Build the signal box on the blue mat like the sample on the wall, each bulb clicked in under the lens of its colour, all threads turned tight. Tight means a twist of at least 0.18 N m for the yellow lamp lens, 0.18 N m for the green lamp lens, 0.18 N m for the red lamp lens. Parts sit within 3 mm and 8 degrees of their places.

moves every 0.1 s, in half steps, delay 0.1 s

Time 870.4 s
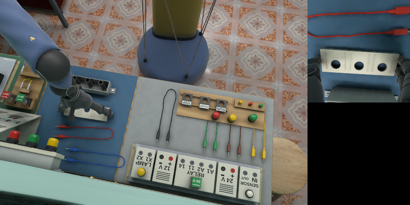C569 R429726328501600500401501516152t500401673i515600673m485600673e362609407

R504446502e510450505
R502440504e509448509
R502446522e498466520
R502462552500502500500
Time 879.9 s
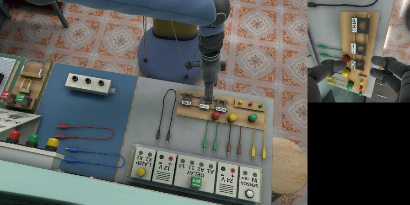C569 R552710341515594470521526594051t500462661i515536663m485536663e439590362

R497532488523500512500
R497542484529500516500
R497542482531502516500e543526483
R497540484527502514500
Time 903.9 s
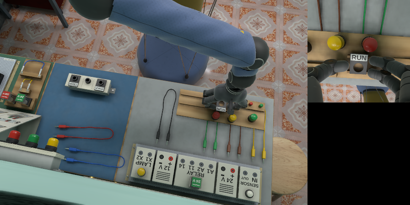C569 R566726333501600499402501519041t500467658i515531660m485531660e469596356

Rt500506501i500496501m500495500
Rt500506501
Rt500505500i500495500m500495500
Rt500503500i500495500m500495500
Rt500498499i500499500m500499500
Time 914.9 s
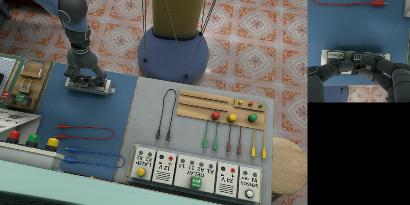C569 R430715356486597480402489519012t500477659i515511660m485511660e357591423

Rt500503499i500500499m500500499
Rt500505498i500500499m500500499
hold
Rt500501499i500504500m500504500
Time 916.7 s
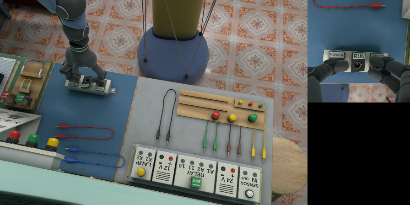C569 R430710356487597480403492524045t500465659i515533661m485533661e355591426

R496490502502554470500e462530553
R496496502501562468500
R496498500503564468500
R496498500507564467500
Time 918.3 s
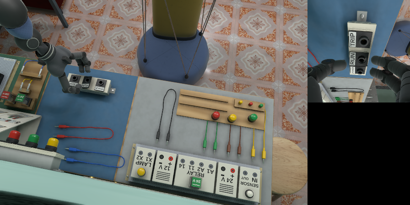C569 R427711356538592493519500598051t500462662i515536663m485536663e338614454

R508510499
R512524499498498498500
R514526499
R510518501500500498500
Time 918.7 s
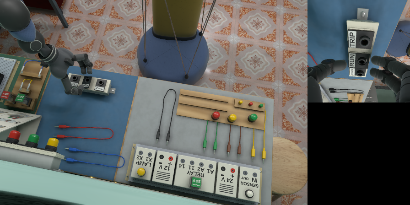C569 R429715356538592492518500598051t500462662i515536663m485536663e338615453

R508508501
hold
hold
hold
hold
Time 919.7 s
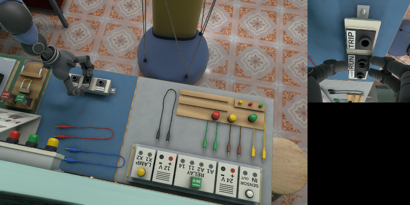C569 R430717356539592492519500598042t500467659i515532660m485532660e338616452

Ri500495500
Rt500499500i500500499m500500499
Rt500502499i500500499m500499499
Ri500499499
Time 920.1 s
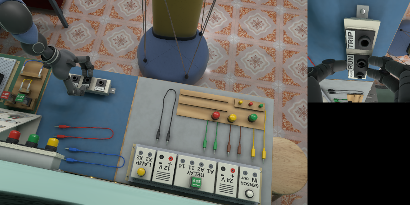C569 R430717356539592492519500598042t500465660i515530660m485529660e338616452

R502492500t500503498i500498499m500498499
R502486502500500504500
R504484502503500514500e514474471
R508488501506498526500e527452442
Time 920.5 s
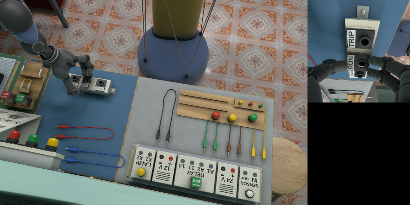C569 R430715356537593493519500598042t500465659i515530660m485530660e338615452

R510492499507498532500
R508494499509500533500
R506494502509500533500
R506492502507500532500
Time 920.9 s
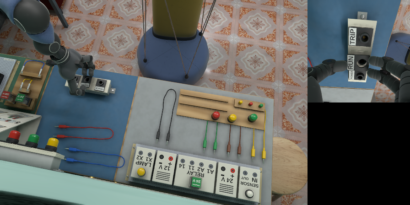C569 R430714356516599498518499598042t500465659i515530660m485530660e345605438

R504494502504500520500
R502496502
R500496504502500502500
R502496502
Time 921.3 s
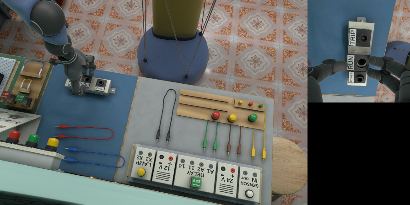C569 R430714356505600501519498598042t500465659i515530660m485530660e352598428

hold
hold
hold
R502504504498500504500
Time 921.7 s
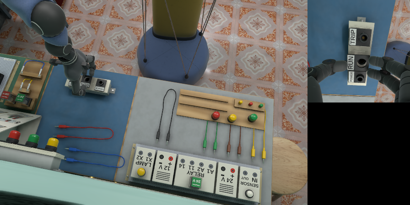C569 R431714356505600501518498598042t500465659i515530660m485530660e352598427

R502508504498500506500
hold
R504500502500502502500
hold
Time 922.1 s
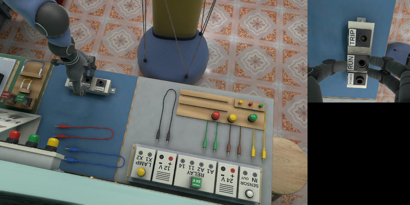C569 R431715356502600501519499598042t500465659i515530660m485530660e353598425

hold
R502496502
hold
R502498502
R502500502
R500504502
R500504502
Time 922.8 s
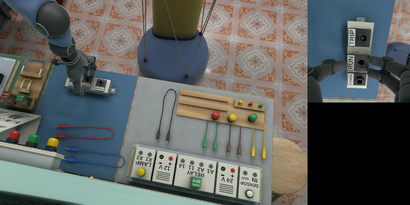C569 R431716356502600501519499598042t500465659i515530660m485530660e353598425

R502504502
R502504502502500500500
R502504500510500499500e507498485
R502504498516500497500e516496475
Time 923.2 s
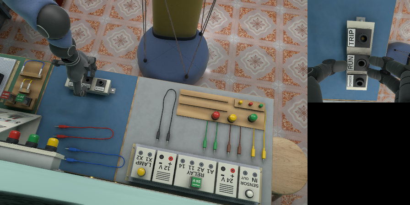C569 R431717356502600502519498598042t500465659i515530660m485530660e354598423

R502504500
R502500502504500500500
hold
hold
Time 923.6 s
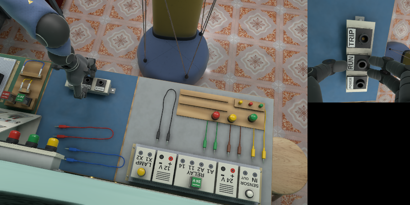C569 R431718356503600509519491598042t500465659i515530660m485530660e356598421

Rt500502499
Rt500501500i500499500m500499500
Rt500499501i500501500m500501500
Rt500498503i500502500m500502500
hold
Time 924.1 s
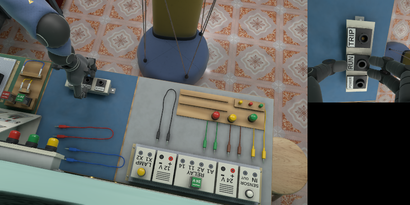C569 R431718356503600509519491598043t500464659i515530660m485530660e356598421

Rt500500499i500504501m500505501
Rm500504501
hold
R502496502
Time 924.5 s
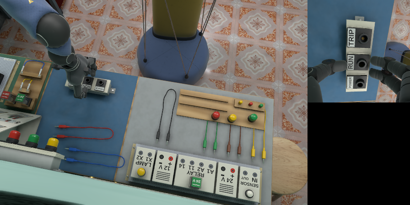C569 R431718356503600509519491598048t500464659i515534661m485535661e356598421

Ri500501500
hold
R502496502
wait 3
R502478502
R504458502498500500500
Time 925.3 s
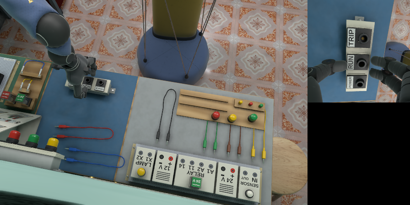C569 R431718356503600509519491598048t500464659i515535661m485535661e356597421

R514448501490500503500
R524452502483500507500
R534462501475500510500e503478510
R542476499471500510500e504480504
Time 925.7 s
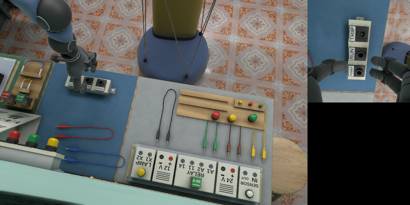C569 R434708356500600499520501598048t500464659i515535661m485535661e355594424

R542482499469500509500
R538486501473498508500
R524490502482498503500
R510496501494500500500
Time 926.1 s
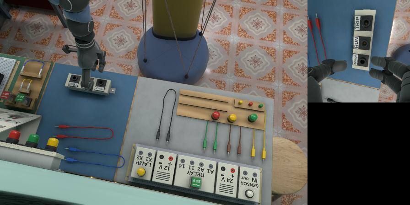C569 R442705355494598479518522596048t500464659i515535661m485535661e358590423

hold
hold
Rt500499501i500501501
Rt500493507i500507506m500507506
Rt500479516i500524516m500524516
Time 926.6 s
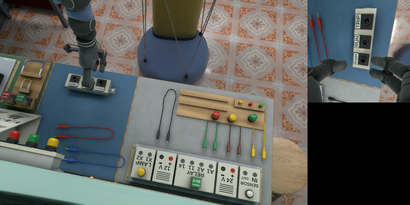C569 R442705355494597478519523596049t500463660i515535661m485535661e358590423

Rt500461517i500542517m500543517
Rt500455510i500546510m500546510
hold
Rt500483499i500513499
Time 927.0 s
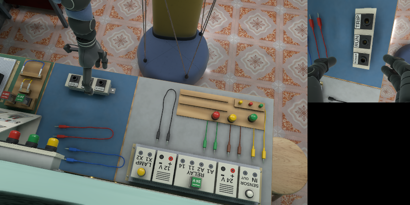C569 R442705355494597478519523596128t500426678i515576679m485577679e358590423

Rt500494498i500504499m500504499
Ri500501500
R504496502t500504500i500496500m500496500
R520490500498496500500t500512500i500488500m500488500
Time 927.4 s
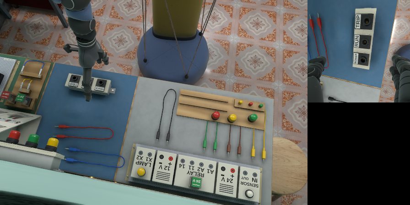C569 R442705355494597478519523596152t500409676i515590678m485590678e358590423

R540484499498494500500t500513500i500488500m500488500
R568482497496488500500t500510499i500489499m500489499e531480463
R592482495494484498500t500506500i500489500m500489500e542476452
R604482494492482497500t500505500i500489500m500489500e552478446
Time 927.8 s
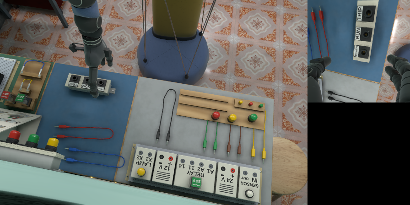C569 R450703354495597476514524596132t500423677i515577678m485577678e362586418

R606484496492480497500t500506500i500488500m500488500e554478446
R606486496494480496500t500506500i500489500m500489500e558480443
R608488495494480498500t500507500i500488500m500488500e563484439
R610492493496482498500t500508500i500488500m500488500e567490436
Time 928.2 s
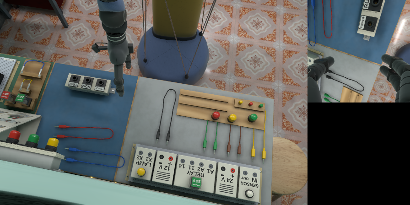C569 R472700353500596471501529596110t500430677i515563678m485563678e376580404

R610498493496482498500t500509500i500488500m500488500e569492438
R608502493498480498500t500509500i500488500m500488500e572494442
R608504495498480498500t500509500i500488500m500488500e576498442
R608506493500482498500t500509500i500488500m500488500e576504444
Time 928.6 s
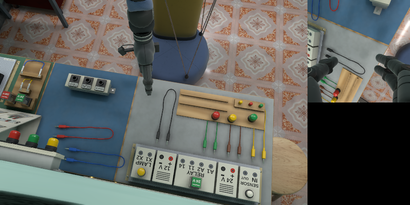C569 R495700351504595469488532594086t500439677i515548678m485549678e394576390

R606510494500482500500t500509500i500488500m500488500e578508444
R608512493500480500500t500511500i500488500m500488500e580510447
R608510493498480498500t500512500i500488500m500488500e581508453
R606510496498482498500t500512500i500488500m500488500
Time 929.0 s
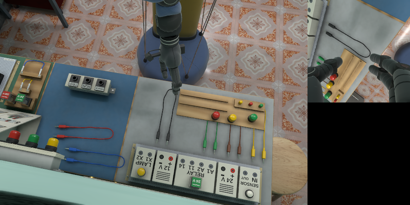C569 R518702350508595470475531592061t500451677i515534678m485534678e414575378

R606510494498482498500t500512500i500489500m500489500
R608510493498480498500t500512500i500494500m500494500
R608510493498480500500t500513500i500496500m500496500e583516465
R606510496498482500500t500513500m500498500e586512471
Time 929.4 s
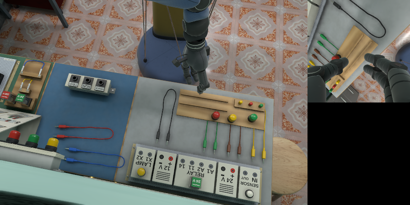C569 R544705348513595470461532586031t500468677i515521678m485521678e438578367

R608508495498482498500t500501499i500497499m500497499e582512475
R608510493498482498500t500503499i500495499m500495499
R606510494498482498500i500499500m500499500
R604512494496482498500t500506499i500498499m500498499
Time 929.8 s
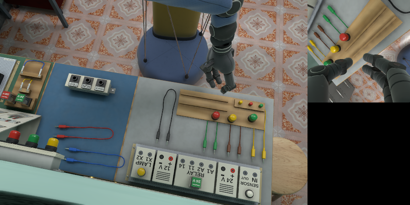C569 R564707346516594471451533581022t500474676i515518678m485519678e453580363

R596510494496482498500t500506499i500498499m500498499e573518486
R578506496498486498500i500498499m500498499
R556504498498490498500t500498501i500502501m500502501
R528502500t500499501i500504501m500503501
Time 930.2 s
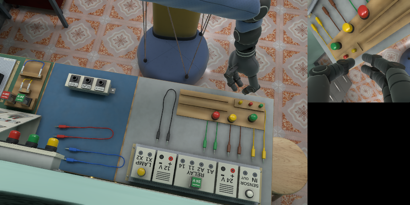C569 R584709345520594472442534574013t500480675i515516677m485516677e469583360

Rm500503501
hold
hold
hold
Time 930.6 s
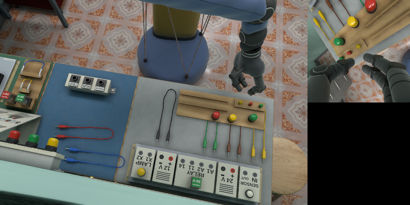C569 R587710345521594472440535572017t500479676i515520678m485519678e472584360

R502498502
hold
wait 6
R501506486511500509500
R499514468524500518500
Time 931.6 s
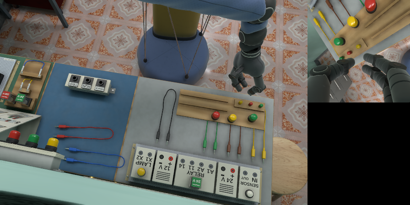C569 R587710345520594473440534572017t500479676i515520678m485519678e472584360

R501520460530500522500
R499522460530500522500
R499524468524500520500
R500524478517500515500
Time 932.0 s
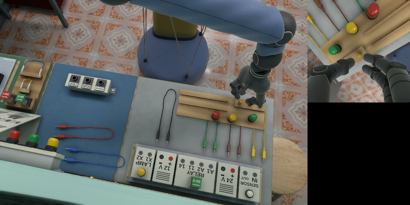C569 R586716336504600495437506577018t500479676i515520678m485519678e483589358

R501526488511500509500
R500526494
R500516500
hold
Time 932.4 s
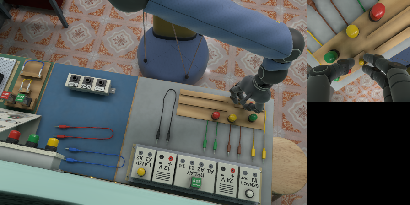C569 R586721334500600500436500577018t500479676i515520678m485519678e488592358

hold
hold
Rt500504500i500495500m500496500
hold
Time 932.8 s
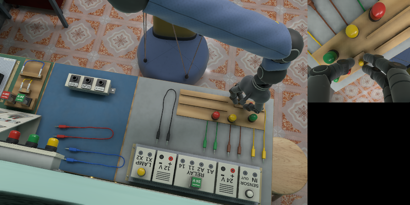C569 R586721334500600500436500577017t500479676i515520678m485519678e488593358

Rt500504500m500495500
Rt500504500i500495500m500495500
Rt500504500i500495500m500495500
Rt500504500i500495500m500495500
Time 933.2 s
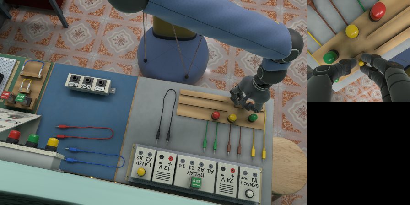C569 R586721334500600500436500577006t500485676i515514678m485513678e488593358

Rt500504500i500495500m500495500
Rt500504500i500495500m500495500
Rt500501500i500499500m500499500
Ri500499499m500500499
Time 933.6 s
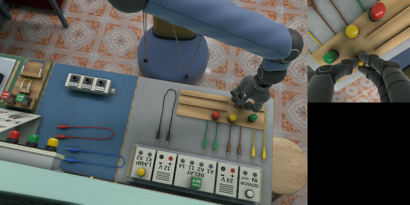C569 R586721334500600500436500577000t500488677i515510679m485509678e488593358

R500494502t500500499
R500488502t500503499i500497499m500498499
R502480502
R502474502
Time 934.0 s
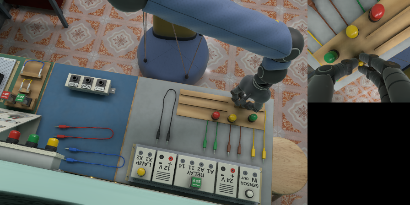C569 R586719334500600500436500577000t500488676i515510678m485509678e487592358

R492466503498500500500e487478507
R476454506494500498500e467464511
R451448512488500495500e429462510
R421450516481500489500e389460513
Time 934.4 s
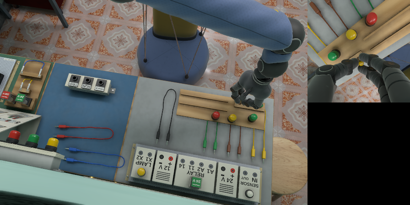C569 R582712335501600497436504577000t500489676i515509678m485508678e484587359

R403454518479500488500e367460519
R397454518479500488500e366464525
R399460520481500491500e372470528
R397466520481500493500e378476534
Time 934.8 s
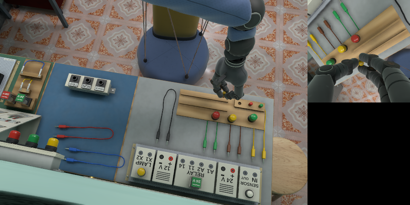C569 R559701338511597479438523575000t500489676i515509678m485508678e451576365

R397472518486500497500e384482535
R397478518490500499500e393488539
R397484516492502501500e399490540
R395490516496502504500e405496540
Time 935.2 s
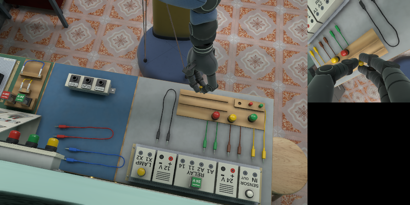C569 R539697341513595470438531572000t500489676i515509678m485508678e433572371

R395494516498500506500e409498541
R395498518499500508500e411504541
R393498517501502508500e413504545
R395498516503502508500e414506549
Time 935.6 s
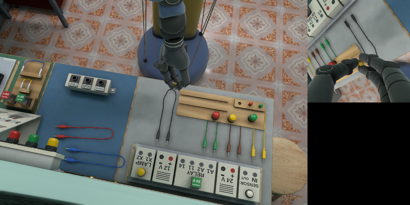C569 R516696344510594468438531572000t500489676i515509678m485508678e413571381

R395498516505502508500e412508553
R393502517507500507500e410516557
R395504516511500507500e412520557
R393508515515502507500e416524557
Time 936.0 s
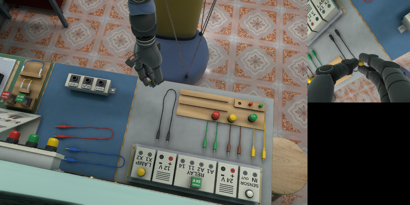C569 R493697347506596472437525573000t500489676i515509678m485508678e394573392

R395508514518502505500e424524558
R395510514520500504500e430526556
R397510514523500506500e440526549
R397512514525500506500e449524544
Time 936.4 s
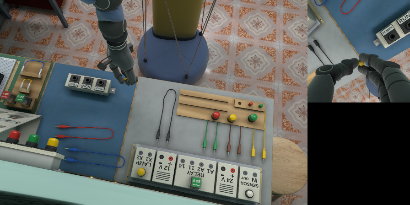C569 R467700351503599487436512576000t500489676i515509678m485508678e374579407

R405514512522500504500e457522540
R421514510516502505500
R441518509510502505500
R456520507
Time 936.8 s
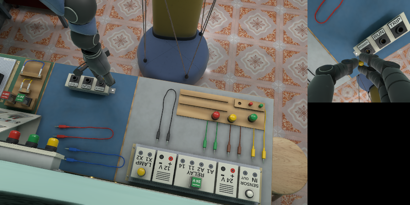C569 R449704353501600499437501577000t500489676i515509678m485508678e366583414

R472516506
R488506503
hold
hold
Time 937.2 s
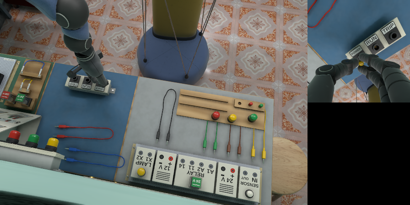C569 R445706354500600500437500578000t500489676i515509678m485508678e364585416

R504498502
R502498502
R502498502
R502502504
R504508504500500498500
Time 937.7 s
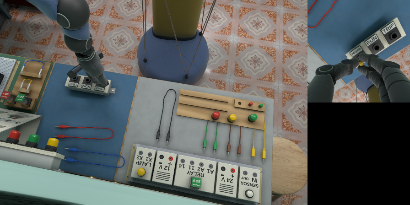C569 R445706354500600500437500578000t500489676i515509678m485508678e364585416

R504512504
R502512502
R502512502
R502510502
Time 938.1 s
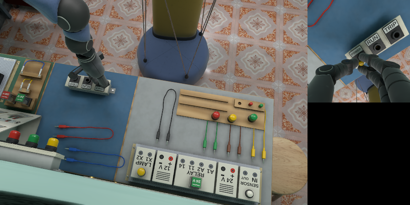C569 R445709354501600500437501578000t500489676i515509678m485508678e363587415

R502506502e502502498
hold
hold
hold
